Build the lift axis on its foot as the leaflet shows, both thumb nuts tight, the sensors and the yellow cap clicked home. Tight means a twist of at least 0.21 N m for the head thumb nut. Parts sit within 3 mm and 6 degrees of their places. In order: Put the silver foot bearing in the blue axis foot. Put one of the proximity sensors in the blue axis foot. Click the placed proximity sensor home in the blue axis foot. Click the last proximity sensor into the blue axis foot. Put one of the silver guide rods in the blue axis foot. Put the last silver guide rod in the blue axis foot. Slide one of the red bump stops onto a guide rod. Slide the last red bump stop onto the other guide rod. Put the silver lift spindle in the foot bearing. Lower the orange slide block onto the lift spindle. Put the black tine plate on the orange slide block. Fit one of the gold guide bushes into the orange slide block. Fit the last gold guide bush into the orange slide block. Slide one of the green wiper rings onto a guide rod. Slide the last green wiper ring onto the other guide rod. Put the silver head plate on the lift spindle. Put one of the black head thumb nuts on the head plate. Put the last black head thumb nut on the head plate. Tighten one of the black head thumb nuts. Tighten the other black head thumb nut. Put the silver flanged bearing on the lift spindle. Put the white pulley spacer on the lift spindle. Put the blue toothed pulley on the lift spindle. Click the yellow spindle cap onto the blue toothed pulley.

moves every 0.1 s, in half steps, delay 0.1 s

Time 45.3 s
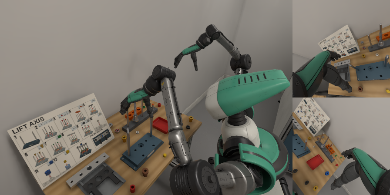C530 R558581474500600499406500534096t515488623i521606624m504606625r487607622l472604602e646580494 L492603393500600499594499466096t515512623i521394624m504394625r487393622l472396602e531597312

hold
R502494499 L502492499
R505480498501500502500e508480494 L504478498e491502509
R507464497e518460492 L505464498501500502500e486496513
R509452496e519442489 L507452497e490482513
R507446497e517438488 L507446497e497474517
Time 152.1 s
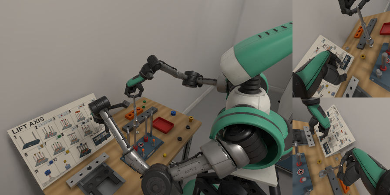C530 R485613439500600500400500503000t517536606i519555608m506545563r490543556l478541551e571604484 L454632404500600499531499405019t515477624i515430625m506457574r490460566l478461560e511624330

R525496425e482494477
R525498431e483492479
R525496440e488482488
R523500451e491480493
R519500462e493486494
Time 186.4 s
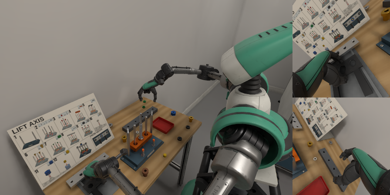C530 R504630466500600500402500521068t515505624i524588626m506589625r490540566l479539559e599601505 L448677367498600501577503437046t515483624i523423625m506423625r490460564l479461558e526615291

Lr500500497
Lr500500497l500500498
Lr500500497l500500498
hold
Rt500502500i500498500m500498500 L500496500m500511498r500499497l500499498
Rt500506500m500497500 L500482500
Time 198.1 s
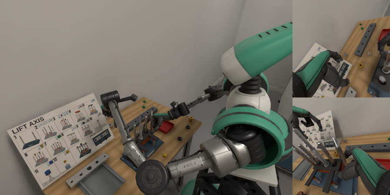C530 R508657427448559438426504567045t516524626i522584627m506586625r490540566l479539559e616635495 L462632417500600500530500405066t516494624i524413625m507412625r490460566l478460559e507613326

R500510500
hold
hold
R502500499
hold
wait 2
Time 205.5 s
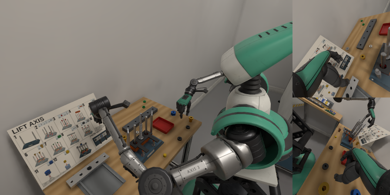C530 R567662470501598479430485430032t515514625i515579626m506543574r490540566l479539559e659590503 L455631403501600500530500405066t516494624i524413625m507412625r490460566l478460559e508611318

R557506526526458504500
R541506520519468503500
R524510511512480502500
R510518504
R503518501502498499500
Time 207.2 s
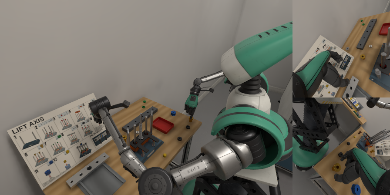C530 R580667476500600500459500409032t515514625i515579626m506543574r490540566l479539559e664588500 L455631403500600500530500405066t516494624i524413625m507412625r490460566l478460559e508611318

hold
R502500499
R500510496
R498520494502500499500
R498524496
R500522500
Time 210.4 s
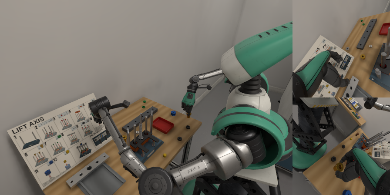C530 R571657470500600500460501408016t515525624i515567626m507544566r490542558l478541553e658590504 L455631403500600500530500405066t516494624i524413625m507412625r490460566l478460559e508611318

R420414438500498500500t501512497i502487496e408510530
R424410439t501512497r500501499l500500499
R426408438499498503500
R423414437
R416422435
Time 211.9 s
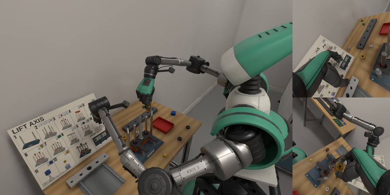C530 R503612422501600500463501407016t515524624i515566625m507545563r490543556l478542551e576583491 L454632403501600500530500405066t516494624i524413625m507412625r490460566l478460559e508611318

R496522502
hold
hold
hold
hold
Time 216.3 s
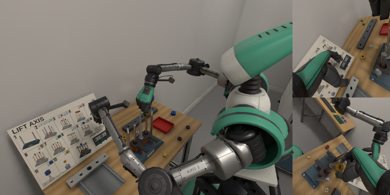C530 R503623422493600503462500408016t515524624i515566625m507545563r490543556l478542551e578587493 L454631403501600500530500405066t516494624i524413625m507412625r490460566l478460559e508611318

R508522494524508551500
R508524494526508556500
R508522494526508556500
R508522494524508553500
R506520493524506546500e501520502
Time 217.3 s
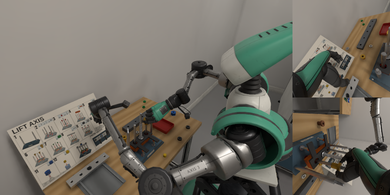C530 R503635421431561539451500413016t515524624i515566625m507545563r490543556l478542551e585593499 L454631403500600500530500405066t516494624i524413625m507412625r490460566l478460559e508611318

R500574500509500516500
R499570498e501546491
R499560498
R500546500t501511498i501491498
R500536500t501507499i501495499
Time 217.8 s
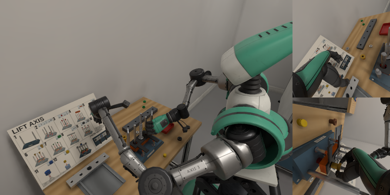C530 R503652421426553541451500413016t515524624i515565625m507545563r490543556l478542551e586606497 L454631403500600500530500405066t516494624i524413625m507412625r490460566l478460559e508611318

R500520500m500499502r500500501l501500501
Ri501496499r500499502l501499502
Rm500499503r500499503
Rl501499502
Rt500506499i500497500l500500501
Rt500502500i500499500m500500499r500500499l500500499
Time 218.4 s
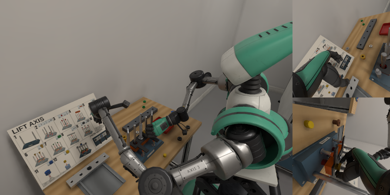C530 R503656421426553541451500413016t515524625i515566625m507544566r490542559l479540553e586609496 L455631403500600500530500405066t516494624i524413625m507412625r490460566l478460559e508611318

R501496497t500499500i500501500
R508490494t500499500
R519484488t500498500i500502500
R530478483t500498500i500503500
R532478482i500505500m500500504r500499503l500499503
R522486491m500500506r500497503
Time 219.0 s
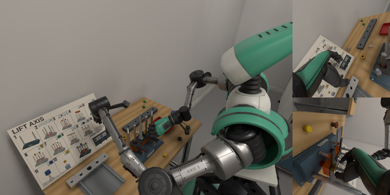C530 R506653419426553541451500413020t515521625i515569626m507544565r490542558l478540552e586609497 L454632403501600500530500405066t516494624i524413625m507412625r490460566l478460559e508611318

R507494497m500500506r500499506
Rm499500505l501500502
hold
R501498497t500499500i500502500r500500502l500500502
R503484488494504496500t500494500i500507500m500500501r500500502l500500502e487492495
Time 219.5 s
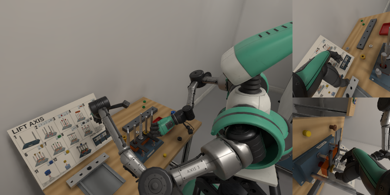C530 R509651417426553541451500413023t515520625i515573626m506544573r490540564l479539556e586609497 L454632403501600500530500405066t516494624i524413625m507412625r490460566l478460559e508611318

R503464477485510491500e477486488
R502432462472518486500m500500501l500500502e465480480
R498402455464524481500e457472475
R488382466457526475500e459464474
R472376486454528474500l501500501e470462480
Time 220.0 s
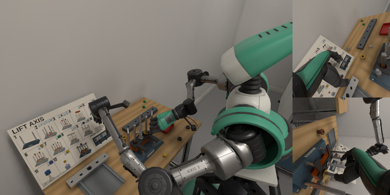C530 R510638410437568538440490420032t515515625i515579626m506544574r490540566l478539559e579605493 L454632403500600500530500405066t516494624i524413625m507412625r490460566l478460559e508611318

R452392514454528474500e485468491
R433418541455526476500
R414462564455528476500
R402502576455528476500
R404546571454528474500
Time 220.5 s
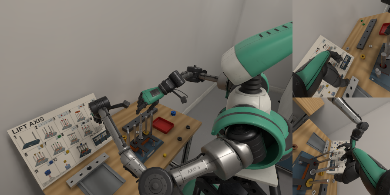C530 R496615415464592517419478446032t515514625i515579626m506544574r490540566l479539560e576599491 L455631403500600500530500405066t516494624i524413625m507412625r490460566l478460559e508611318

R412578559452530474500
R425604543452530474500e496552480
R439618530454530474500
R456628519455530476500
R467630510456530477500
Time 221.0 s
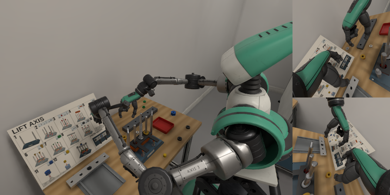C530 R475635428489597480403485479032t515514625i515579626m506544574r490540566l479539560e575611486 L454632403500600500530500405066t516494624i524413625m507412625r490460566l478460559e508611318

R482620503461526480500
R492600501469520483500
R498572501481512491500
R502546499492506497500
R502522499
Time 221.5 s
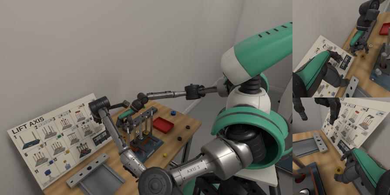C530 R470663429498587451400499502032t515514625i515579626m506544574r490540566l479539560e576625479 L454632403500600500530500405066t516494624i524413625m507412625r490460566l478460559e508611318

hold
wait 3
R500500500
hold
hold
R500512500e498498501
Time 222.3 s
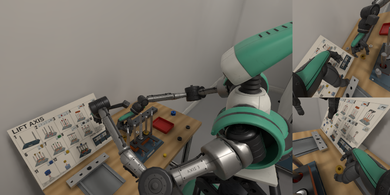C530 R470666428498587450400500503032t515514625i515579626m506544574r490540566l479539560e576626478 L454632403500600500530500405066t516494624i524413625m507412625r490460566l478460559e508611318

R500524500499500498500
R501528502
R500524500
R500514500
hold
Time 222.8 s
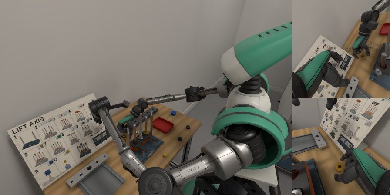C530 R469672429499586450400501503032t515514625i515579626m506544574r490540566l479539560e576627477 L454632403500600500530500405066t516494624i524413625m507412625r490460566l478460559e508611318

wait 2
Rt500506500i500494500
Rt500512500i500489500
Rt500512500i500488500
Rt500505500i500494500
Rt500505499i500494499m500500499r500500499l500500499
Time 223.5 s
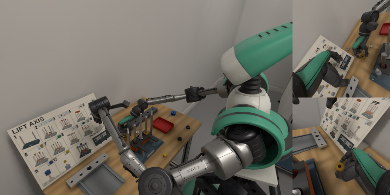C530 R469672429499586450400501503017t515525625i516569626m506544574r490540566l479539560e576627477 L454631403500600500530500405066t516494624i524413625m507412625r490460566l478460559e508611318

Rt501509497i501491497m500500497r500500497l500500497
Rt501512497i501489497
Rm500500497r500500497l501500497
Ri501489498m500500497r500500497l501501498
Rm500500497l501501498
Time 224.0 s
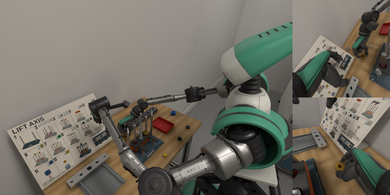C530 R469672429499586450400501503014t516526624i515567625m506544571r490540563l479539556e576627477 L454632403501600500530500405066t516494624i524413625m507412625r490460566l478460559e508611318

Rm500500497r500500497l500500498
hold
Rm500500497r500501497l500500498
R502490499
R500472500m500500497r500501498l500501498
R502450499
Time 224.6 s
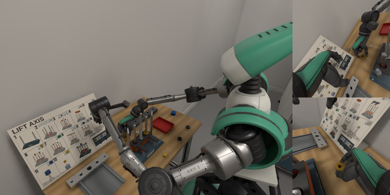C530 R470671429499586450400501503015t515526624i515567626m506544566r490541558l479540553e576627477 L454632403501600500530500405066t516494624i524413625m507412625r490460566l478460559e508611318

R505432496500498500500m500501498r499501498
R510414487
R516392476500498500500e491462521
R518380466e487454516
R514378457500498500500e478452505
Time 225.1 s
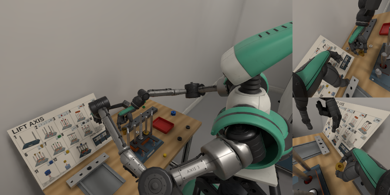C530 R471651426499587450400500502015t515526624i515567626m506545563r490542556l478541551e575621481 L454632403501600500530500405066t516494624i524413625m507412625r490460566l478460559e508611318

R517380447e475454497
R531390439e479458496
R545400442500498500500e487462499
R553416450e493470503
R549438462e496478506
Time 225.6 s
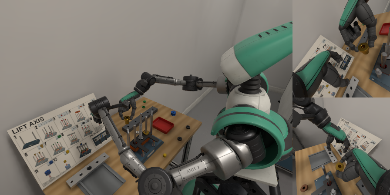C530 R479621412499587450400500501015t515526624i515567626m506545563r490542556l478541551e570609482 L454631403501600500530500405066t516494624i524413625m507412625r490460566l478460559e508611318

R537460476
R522484486
R510508493
R502518499
R500510500
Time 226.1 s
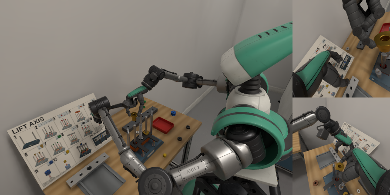C530 R488613406500587450400500501015t515526624i515567626m506545563r490542556l478541551e570606483 L454632403501600500530500405066t516494624i524413625m507412625r490460566l478460559e508611318

hold
hold
Rt500511497r500501499l500501499
hold
hold
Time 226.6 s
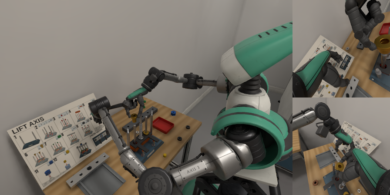C530 R487615406500587450400500500015t515526624i515567626m506545563r490542556l478542551e570607483 L454631403500600500530500405066t516494624i524413625m507412625r490460566l478460559e508611318

hold
R502512499
R504522498501500502500
R502524499
R501518502501500502500
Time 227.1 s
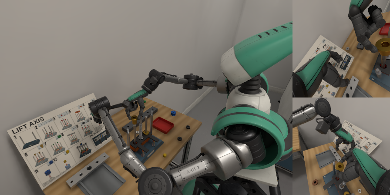C530 R488618405499587451400500500015t515526624i515567626m506545563r490543555l478542550e571609483 L454632403501600500530500405066t516494624i524413625m507412625r490460566l478460559e508611318

R501516502
R500512500
hold
hold
hold
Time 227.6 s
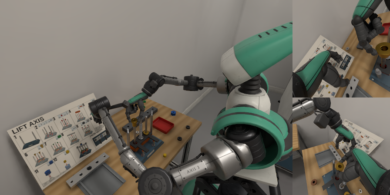C530 R488621406499587451400499500015t515526624i515567626m506545563r490543555l478542550e572611483 L454632403500600500530500405066t516494624i524413625m507412625r490460566l478460559e508611318

R502504499502498499500
R502510499508494499500
R500510496523488503500
R500506494537480506500
R501506491548474510500
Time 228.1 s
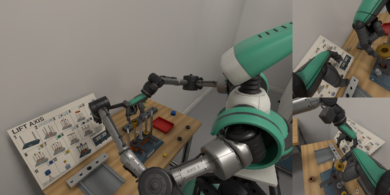C530 R488623405501592461400498493015t515526624i515567626m506545563r490543555l478542550e571609482 L454632403500600500530500405066t516494624i524413625m507412625r490460566l478460559e508611318

R502508488555470512500
R503510488557468511500
R503510488557468513500e476452473
R504512490555470518500
R507512491554470525500
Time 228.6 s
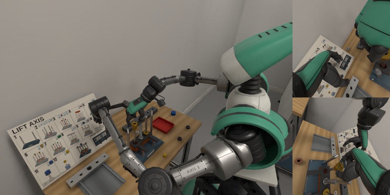C530 R488627404494599511407498464015t515526624i515567626m506545563r490543555l478542550e564598476 L454631403500600500530500405066t516494624i524413625m507412625r490460566l478460559e508611318

R509514490552470530500
R508516492550470531500
R508516494546470531500
R508516494543472530500
R507514495537476526500
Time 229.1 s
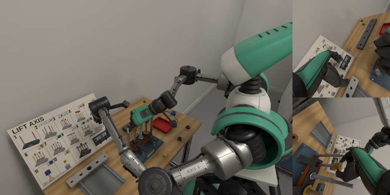C530 R488631404460579547421497439015t515526624i515567626m506545563r490543555l478542550e562593474 L454632403501600500530500405066t516494624i524413625m507412625r490460566l478460559e508611318

R507512495529482518500e498486496
R506522498521488513500e498494494
R504536498514494512500e497510493
R503560497512498512500e492528486
R501574497514500513500e491536480
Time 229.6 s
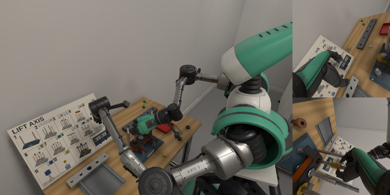C530 R489637404443560557429500429015t515526624i515567626m506545563r490543555l478542550e561592473 L455632403500600500530500405066t516494624i524413625m507412625r490460566l478460559e508611318

R500576500510500509500e494538481
R501564497e499532487 L500498500501500502500
R502552499e499526492
R502538499e500518494
R502522499
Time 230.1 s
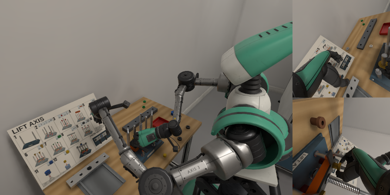C530 R489654404441553560429500430015t515526624i515567626m506545563r490543555l478542550e560600469 L455632404500600500530500405066t516494624i524413625m507412625r490460566l478460559e508611318

hold
hold
hold
R499498498t501505499i501494498
R501496497t500499500i500499500
R509490490i500501500
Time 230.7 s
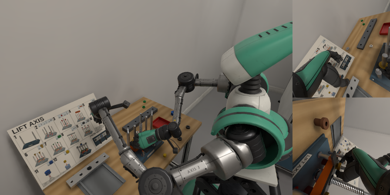C530 R489656404441554560429500429015t515525624i515567625m506545563r490543555l478542550e560602468 L454632403500600500530500405066t516494624i524413625m507412625r490460566l478460559e508611318

R516482482t500499500i500502500
R525478477t500499500i500503500
R527478476t500497500i500506500m500499505r500499502l500498504
R517484484i500504500m500498507r500498506l500499503
Rm500498507r500499504l501498506
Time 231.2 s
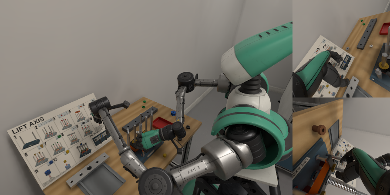C530 R493652399440554560429500429020t515523624i515570626m506544564r490542556l478541551e559601467 L454632403500600500530500405066t516494624i524413625m507412625r490460566l478460559e508611318

Rm500500506r500499507l501499502
Rm500501504l500500502
R503498501t500497500i500503500m500500502r500500504l500500502
R510484502496506500500m500500502r500500502
R518464506489512500500
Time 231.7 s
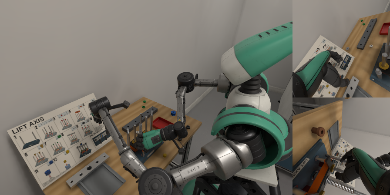C530 R494651398441554560429500429023t515521624i515574625m506543573r490540565l478540557e559601466 L454632403500600500530500405066t516494624i524413625m507412625r490460566l478460559e508611318

R533436516482518499500m500501501l501500502e506480519
R547412528477526497500e511474530
R554402547474532496500e517478541
R556406565472534496500e526482552
R550420587471534497500e541490567
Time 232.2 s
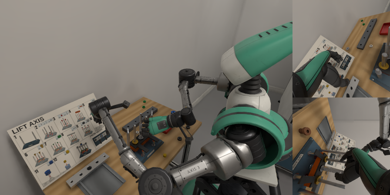C530 R504634404453565560417491445026t515518624i515576625m506544574r490540566l479540559e562596473 L454632403500600500530500405066t516494624i524413625m507412625r490460566l478460559e508611318

R542436606470536495500e557498578
R532462623472536495500e572506584
R521484632472536495500e586514585
R509504635472536495500e595520577
R502516634470536495500e602520568
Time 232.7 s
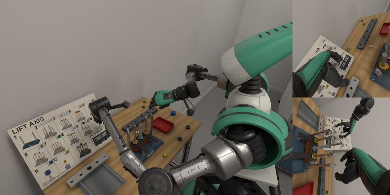C530 R515621433473582551404483477026t515518624i515576625m506544574r490540566l479540559e579597494 L454632403500600500530500405066t516494624i524413625m507412625r490460566l478460559e508611318

R497528632471534497500e601518553
R492538629472534496500e591518540
R486544627472534496500e576512526
R483548624472534496500
R480552623472534496500
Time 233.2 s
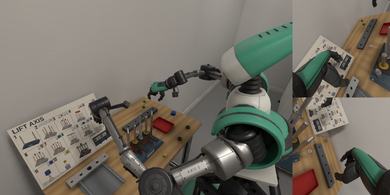C530 R514629467490594532402485513026t515518624i515576625m506544574r490540566l479540559e604601507 L454632403500600500530500405066t516494624i524413625m507412625r490460566l478460559e508611318

R479556620471532497500
R478558618472532496500
R476560619475530497500
R475562615480524500500
R473564611485518500500
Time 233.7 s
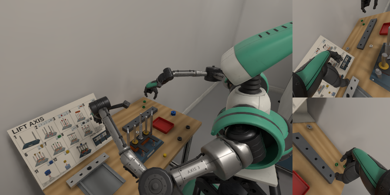C530 R509644498500600508410496544026t515518624i515576625m506544574r490540566l479540559e613605508 L454632403500600500530500405066t516494624i524413625m507412625r490460566l478460559e508611318

R473568607491510499500e480512493
R473566605
R472562599
R474556587503500501500
R480546565
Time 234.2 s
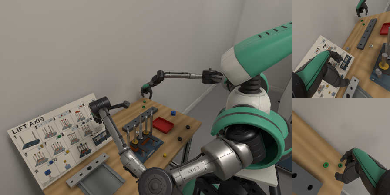C530 R502662527501600499415501552026t515518624i515576625m506544574r490540566l479540559e607609506 L454632404500600500530500405066t516494624i524413625m507412625r490460566l478460559e508611318

R484536546
R490528524
R494524507
R497516497
hold
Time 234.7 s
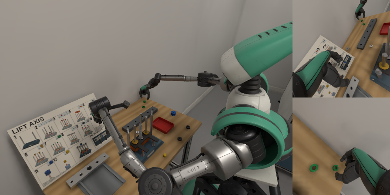C530 R498672539500600500415500553026t515518624i515576625m506544574r490540566l479540559e600613503 L454632403500600500530500405066t516494624i524413625m507412625r490460566l478460559e508611318

hold
R500498500500500500500
hold
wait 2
R500510500
R500520500
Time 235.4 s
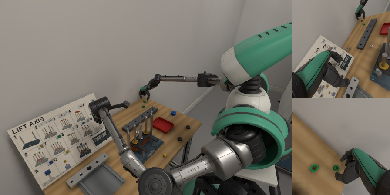C530 R498673539500600500415500553026t515518624i515576625m506544574r490540566l479540559e600613503 L454632403500600500530500405066t516494624i524413625m507412625r490460566l478460559e508611318

R500526500
R499522498
R502514499
hold
hold
